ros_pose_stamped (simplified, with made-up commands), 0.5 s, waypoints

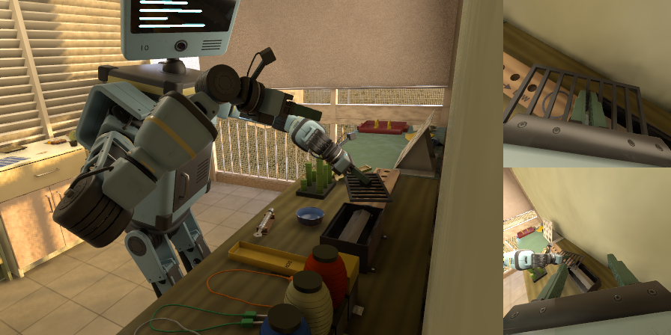R 479 -220 486, 69 63 -36, 67 -74 -1, 73. L 624 179 186, 76 10 -65, 13 -99 0, 8. Base. Camera 591 -940 609, -30 90 -32, 95 30 -6
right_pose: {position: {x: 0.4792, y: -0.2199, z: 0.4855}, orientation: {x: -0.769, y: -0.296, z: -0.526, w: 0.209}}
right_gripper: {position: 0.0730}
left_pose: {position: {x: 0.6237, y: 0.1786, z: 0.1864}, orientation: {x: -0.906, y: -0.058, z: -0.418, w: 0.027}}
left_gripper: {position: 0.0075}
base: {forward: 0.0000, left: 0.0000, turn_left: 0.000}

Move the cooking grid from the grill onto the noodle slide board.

right_pose: {position: {x: 0.5103, y: -0.1440, z: 0.3942}, orientation: {x: -0.780, y: -0.380, z: -0.446, w: 0.222}}
left_pose: {position: {x: 0.6513, y: 0.3019, z: 0.1788}, orientation: {x: -0.885, y: -0.202, z: -0.410, w: 0.092}}
left_gripper: {position: 0.0000}
base: {forward: -0.0001, left: 0.0002, turn_left: 0.000}
